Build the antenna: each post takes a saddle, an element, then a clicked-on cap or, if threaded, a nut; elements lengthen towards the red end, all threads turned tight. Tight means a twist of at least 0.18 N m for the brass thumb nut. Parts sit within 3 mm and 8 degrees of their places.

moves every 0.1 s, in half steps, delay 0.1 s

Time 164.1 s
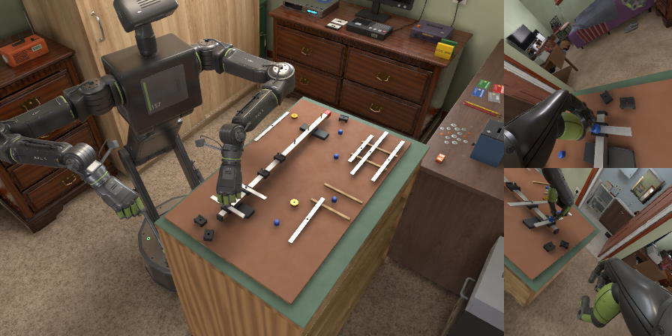C543 R406727443499600502589502454015t518526607i517568607m506543574r490540566l479539560e312680474 L475740465500600501514499599000t515450621i525450625m504455622r491460559l479460554e523681551

L498518502t505477486i493518492m500510494l500499498
L501522504t503485492i495515494m500503499l500499499
Lt503489494i496513494m500500501r499498500l500499500
Lt502492496i496511495m500498503
L499516508t503490495i497513494m500498503r499499501l500500501
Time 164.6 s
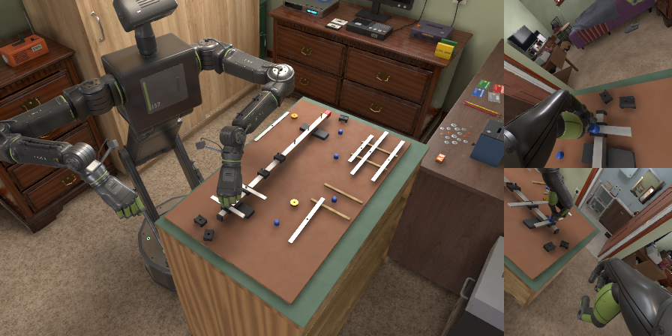C543 R406727443499600502589502454015t518526607i517568607m506543574r490540566l479539560e312680474 L476742465500600500514500599000t514446619i522450626m505462617r490458557l478459552e523682551

Lt503493496i498512495m500496504r500499500l500499500
L498512509t501501501i498506498m500492506r500499498l500499498
L496496509t500510504i498501500m500489507
L496478509t499510503i499502499m500489506r500500499l501500500
L495470507t501496498i496510496m500497502r500501502l501501502e502482500
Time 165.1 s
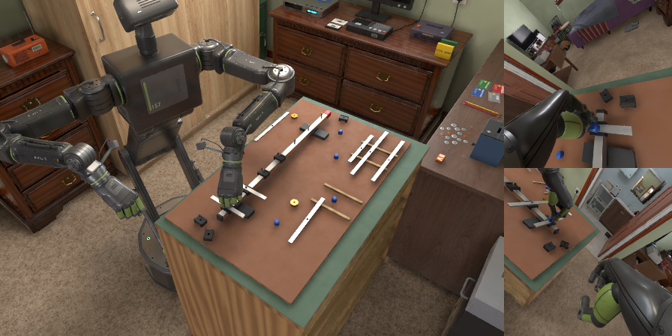C543 R406727443499600502589502454015t518526607i517568607m506543574r490540566l479539560e312680474 L476742465500600501513499599000t516446619i526449626m505459620r490457556l478458550e523681551

L497472505t503484491i494517493m499504498e497480496
L501488504t503482490i494513493
L500504502t504482489i497515492
L502510502t505485493i500511495m501497503
L502510502t506481490i500512493m501498502
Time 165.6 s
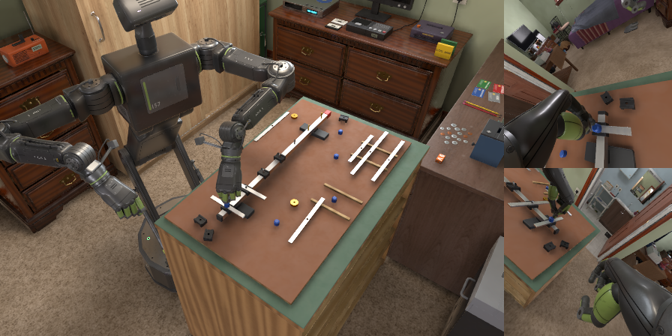C543 R406727443499600502589502454015t518526607i517568607m506543574r490540566l479539560e312679474 L475739465500600501514499599000t513449620i520453624m504463617r490458558l479459552e523680551

L500504502t506476486i499515492m500501500
Lt504484491i499511495m499500501r500499498l500499498
Lt502494496i500506498m499497502
Lt500503501i501501500m499492504r500499498
Lt498511504i500497501m499489505r500499498l500499498
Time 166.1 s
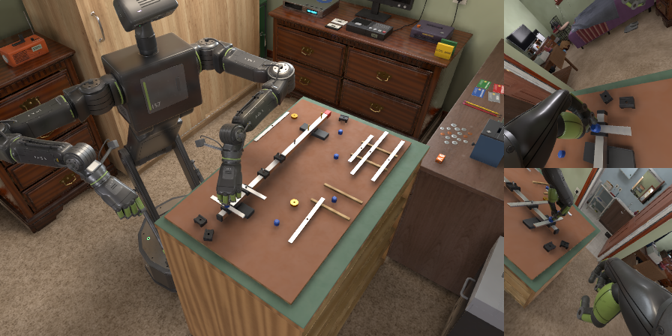C543 R406727443499600502589502454015t518526607i517568607m506543574r490540566l479539560e312679474 L475740465500600501514499599000t516446619i525453624m505460619r490457556l478458551e523680551

L500502502t499510504r499500500l500500501
L501510504t499510503r500501502l501501503
L501520504i501499501r500502504l501502504
L501530504i501501500m499491505
L501534504t498509503r500501502
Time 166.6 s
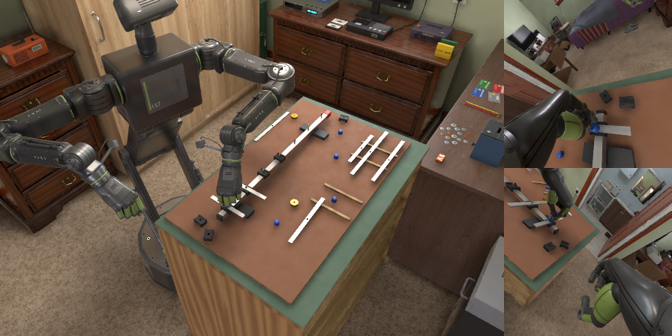C543 R406726443499600502589502454015t518526607i517568607m506543574r490540566l479539560e312679474 L475742465500600500514500599000t515447619i526450626m505460617r490458559l479459553e523682551

L499532506t499505502i499504499m499492507r500500502l500501502
Lt499504502i498502499
Lt499503501i497503499m499492508
Lt500501501i497504498
L496508513t500500501i497506498m500493507
